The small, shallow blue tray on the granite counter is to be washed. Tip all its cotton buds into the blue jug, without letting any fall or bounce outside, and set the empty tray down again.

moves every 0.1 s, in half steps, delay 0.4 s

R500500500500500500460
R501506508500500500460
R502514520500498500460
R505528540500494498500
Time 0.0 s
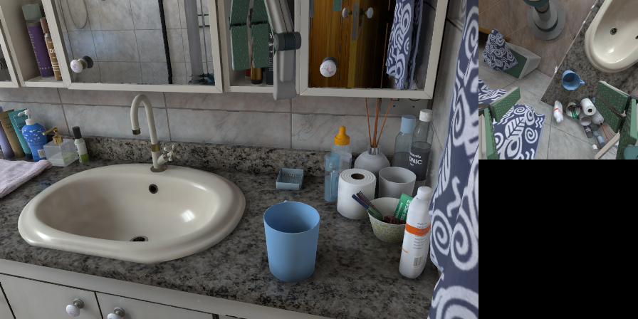C526 R504544392500600500480500598164e371422315

R507542560501490496500
R509552573503482492460
R512556577505476489460
R510558579507472489460
R512560581509470489460
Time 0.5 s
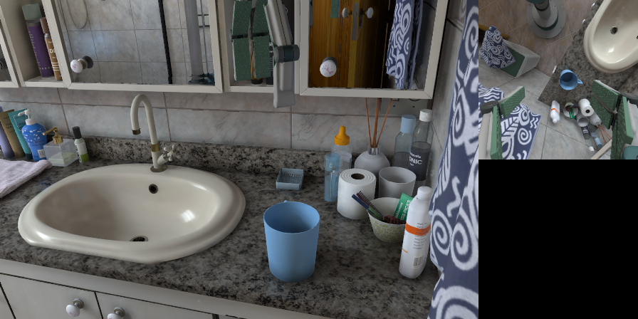C526 R505548398501600499477501597139e374422317

R510558581511468489460
R512558581511468489470
R510558581511470489500
R512560581511470491500
R510560579513470490500
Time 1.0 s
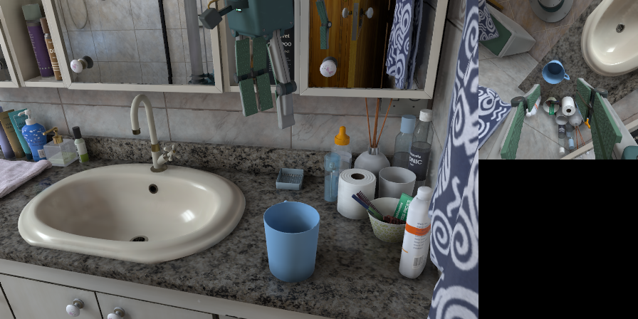C526 R508565420510599504454501589076e386423326

R512562579513470490500
R512560577513468490500
R514562579513468492500
R512562577513468492500
R512564577515468494500
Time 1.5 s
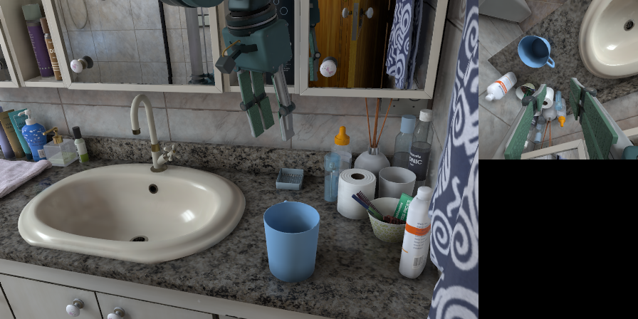C526 R511582442517597516430501572057e398425339

R511564575515468494500
R513564573515466494500
R513566571514470496500
R515568569512476499500
R512570567508484499500
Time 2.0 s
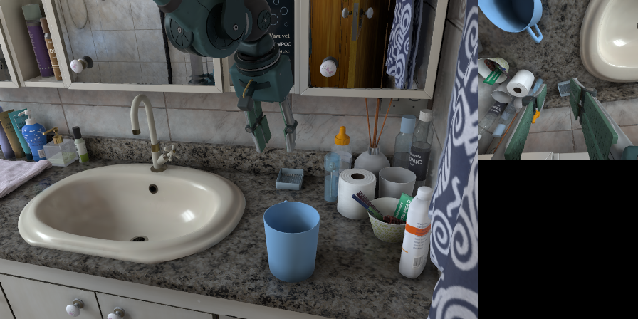C526 R514600464517593531412500547057e412432354

R514572565504492500500
R513564555
R511552541
R505534526
R504520516
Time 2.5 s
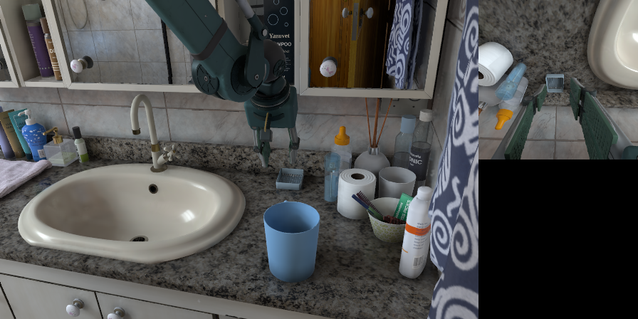C526 R518619484512589543404500527057e428443371

R503508506
R500502502
hold
hold
R502502500
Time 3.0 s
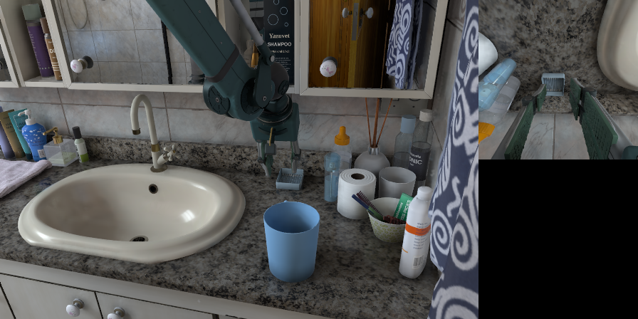C526 R520630492512589544404500526057e436453382

R503512506
R504526516
R508544529
R510554535
R508544529
R502524516
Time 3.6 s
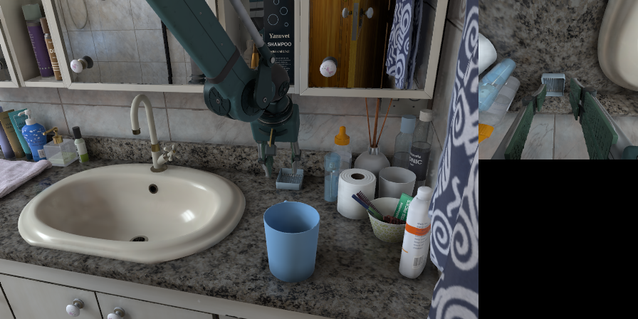C526 R520631493512589544404500527057e437454383

R496508499
R492502485
R484498468
R476500457
R473500447
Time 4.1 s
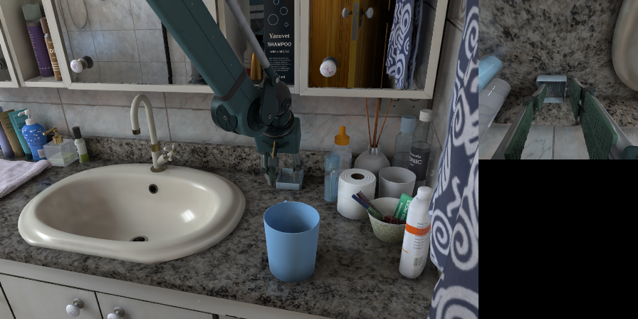C526 R522642500512589544404500527057e443462391

R475500447
R473500447
R473502447
R473502447
R471500447
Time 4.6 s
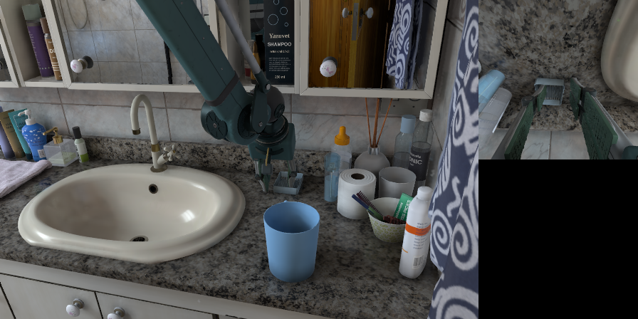C526 R517642491512589544404500527057e441458387

R474502451
R476502453
R481500464
R489498479
R495486493
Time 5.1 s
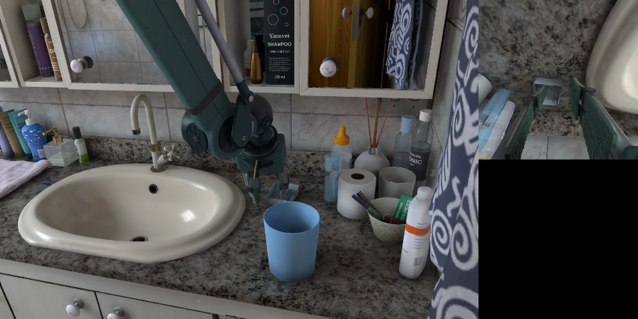C526 R509642476513589544404500527057e438453381

R500470498498498500540
R508462503500490500540
R517462508502480500540
R517472506502470500540
R515484504502466500533
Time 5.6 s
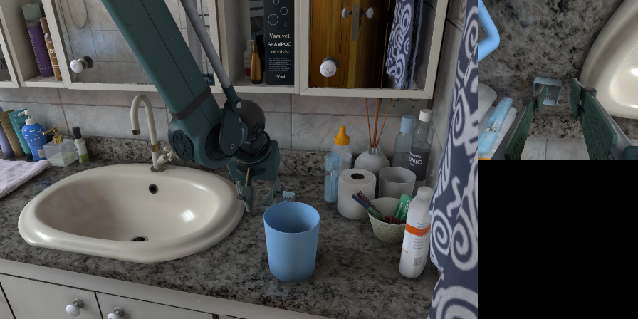C526 R505641468512589544404500527057e436450377

R515492506504464500500
R513492506504464500500
R515492506502466502500
R515494506502464502500
R517494506502464500500
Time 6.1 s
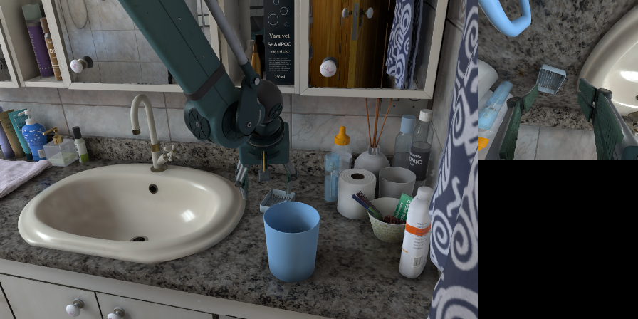C526 R508632469503589545400500506101e436447372

R517494506502466500500
R517496506502466502500
R517498506502464502500
R515496506502464502500
R515498506502466502500
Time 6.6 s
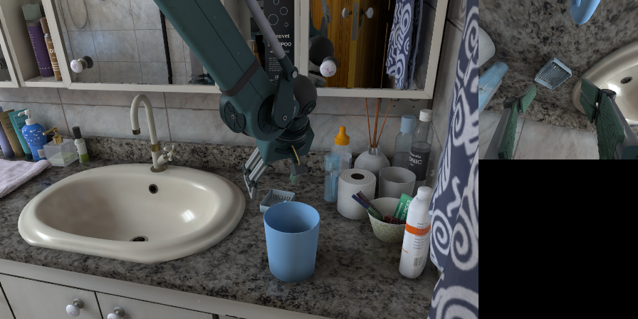C526 R512630470486588545404500471106e443451372

R515500504502468502500
R513500504502468502500
R511502505500476500500
R506504503500486500500
R502504502
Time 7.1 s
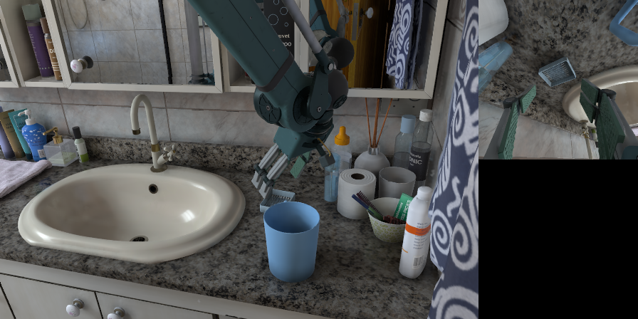C526 R517629472470587539420500440106e450457375

R502502500500498500500
hold
hold
R508504497500496500509
R513510494500490498500
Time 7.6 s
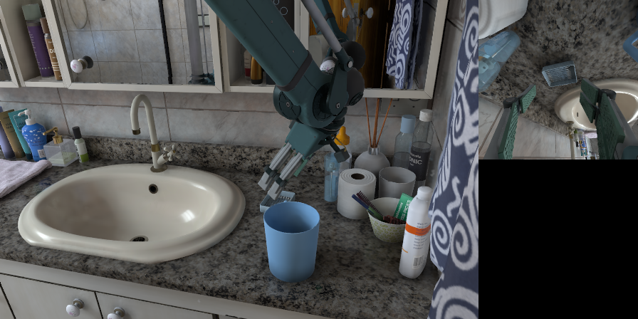C526 R519630473463587533433500426106e455462378

R514518496498480496500
R506522497495472495500
R500530502495468493500
R490534503495470493500
R487540508
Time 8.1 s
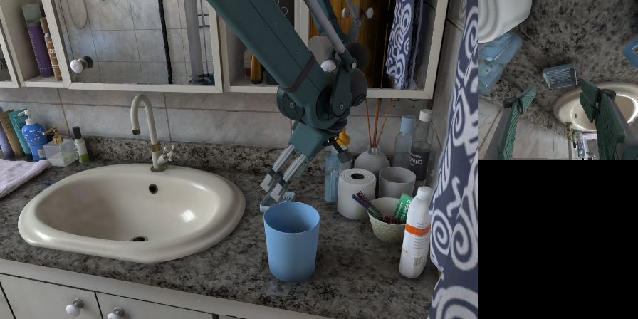C526 R521631472462587532436500423106e456463378

R483538508498496498500
R485528506
R491518505
R494506501500500500500
R498502500
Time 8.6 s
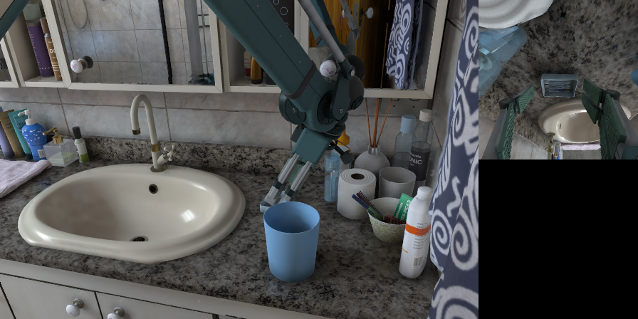C526 R520640473460590519457500410115e459470385

hold
hold
R500500500500500500473
hold
hold
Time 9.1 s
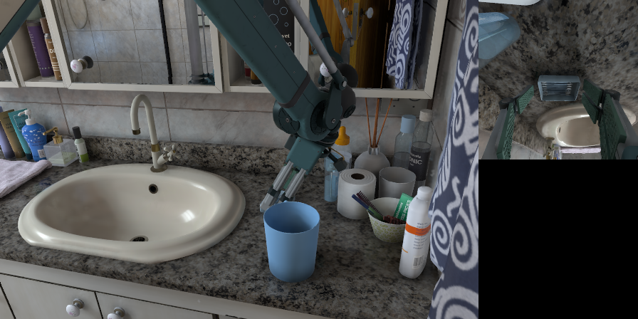C526 R517644474461590519457500410115e459472387

hold
hold
hold
hold
hold
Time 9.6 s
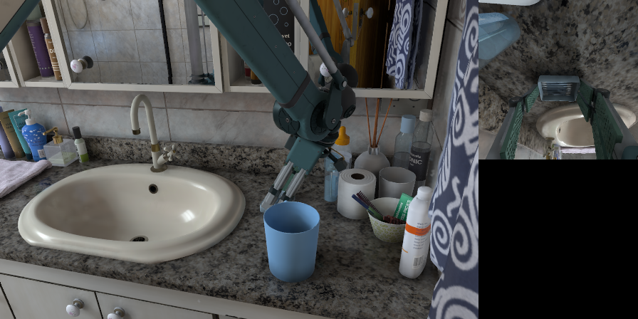C526 R517644474461590519457500410089e459472387

R500490498
R499476494
R497452488500502500500
R496434482500504500500
R495418472500510500500
R496410464500516500500
R496410452502518500500
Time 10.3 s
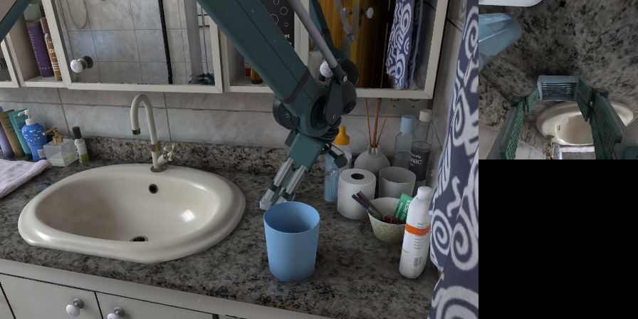C526 R517640473461590519457500410090e458470386

R499420442502518502500
R501430429500518502500
R505440423498518498500
R505456425491516489500
R504470433484514482500
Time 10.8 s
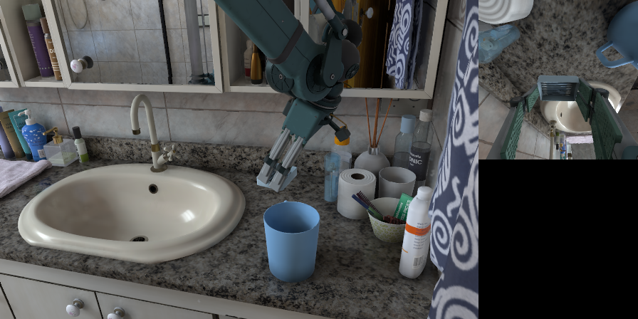C526 R516617463464590524446500416090e447454373

R501480443477512477500
R501484445474510473500
R502490449474508473500
R504492447472510473500
R506496447472510473500
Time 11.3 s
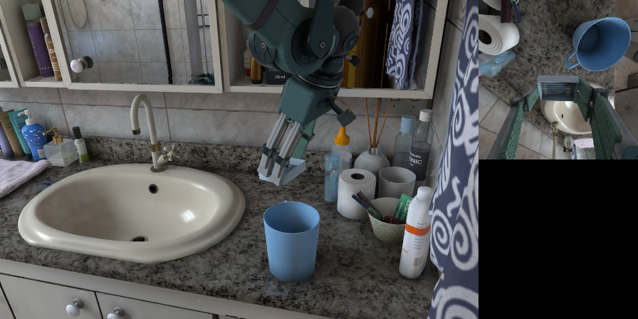C526 R517604443476595522434500425090e433440357

R506498447473508475500
R507502445471510475500
R509504442471510475500
R509506440473508477500
R510508438475506481500
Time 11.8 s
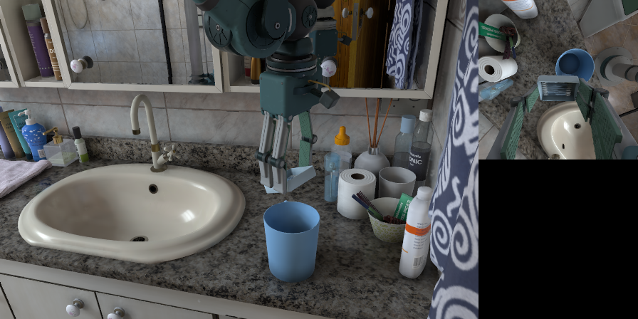C526 R518601428501600500427501432090e419433352

R510506448482504488500
R507504463
R504502481
hold
hold
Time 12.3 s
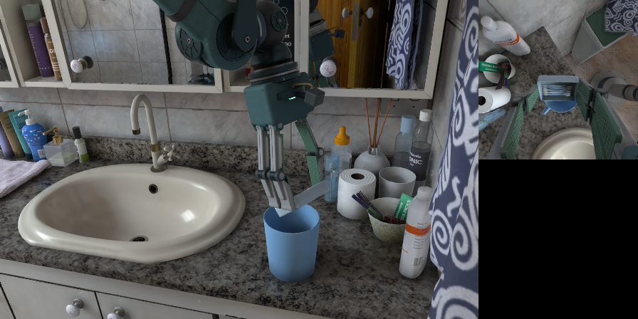C526 R521603412519596478422501437090e415432351

R500500502494500497500
R498500502489500491500
R495500507482500486500
R491498507475500481500
R489500509473500479500
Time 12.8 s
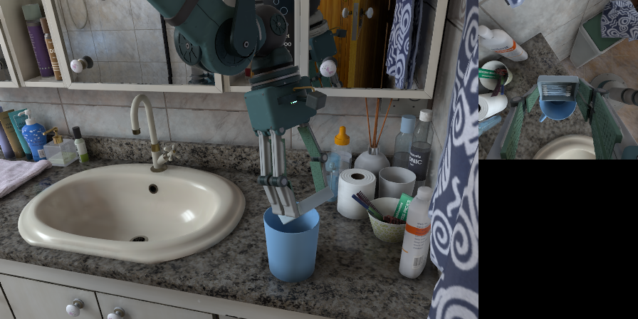C526 R521603409520595475422500437090e415432351

R489500509471500479500
R491502509471502479500
R491504509471502477500
R491504509471500479500
R489506511471500479500
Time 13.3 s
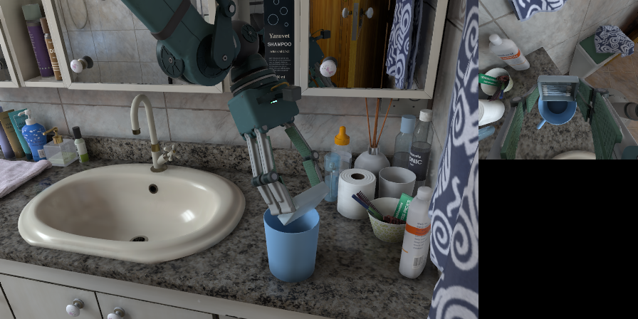C526 R519603410535583457422500437090e415434359

R491508511471502479500
R491508511471502479500
R491508511471502479500
R491508511471502479500
R494508513471502477500
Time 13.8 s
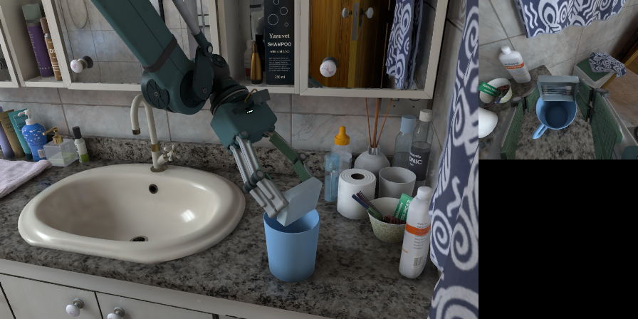C526 R517604413551560438423500437090e419442377

R491508511471502477500
R491508511473502479500
R493508511473502479500
R493510509471504479500
R493512509471502477500
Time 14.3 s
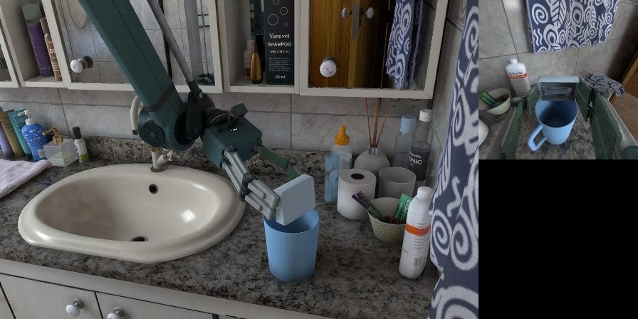C526 R514606416561530426423500437090e424457399

R495512509473502477500
R495510509475502481500
R497508504480502486500
R496504502487502490500
hold
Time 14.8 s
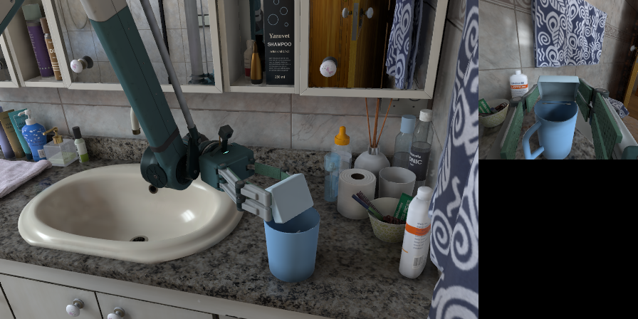C526 R512608419564497423423500436090e431478418

R500502500
R500500498500502500500
hold
hold
R501496506504500503500
